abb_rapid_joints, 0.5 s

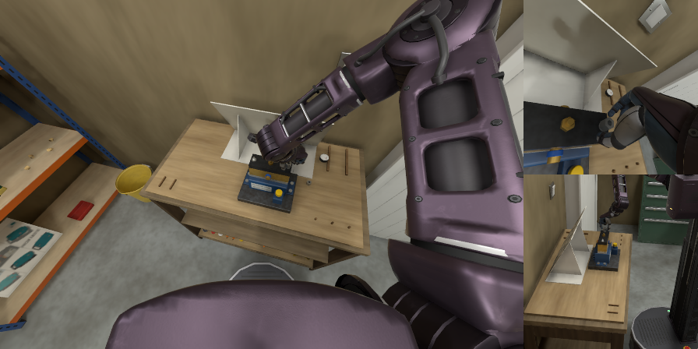R joints 115 11 -138 116 73 -73 152, 459 -87 196, 0 0 -100, 68 -73 0, 19, tips 13 17 105, 13 61 105, 5 36 62, -8 33 53, -18 33 49. Torso joints 786. Base. Head 0 57. Camera 122 0 654, 54 0 -84, 0 -100 0
MoveAbsJ [114.5,11.2,-138.1,116.5,72.6,-73.5,152.0], vmax, fine, tool0;
g_MoveTo 18.9;
Set_thumb [12.9,17.2,104.5];
Set_index [12.7,61.0,105.3];
Set_middle [4.9,36.2,61.6];
Set_ring [-8.1,32.8,53.4];
Set_little [-17.7,32.9,48.6];
Set_torso [786.1];
Set_base [0.0,0.0,0.0];
Set_head [0.0,57.1];

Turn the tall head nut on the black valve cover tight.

MoveAbsJ [109.8,38.4,-134.1,126.3,38.2,-49.3,95.0], vmax, fine, tool0;
g_MoveTo 18.8;
Set_thumb [13.0,16.4,104.5];
Set_index [12.4,60.6,105.2];
Set_middle [5.0,36.4,62.5];
Set_ring [-8.1,34.1,55.3];
Set_little [-17.7,32.8,50.1];
Set_base [0.0,0.1,0.0];
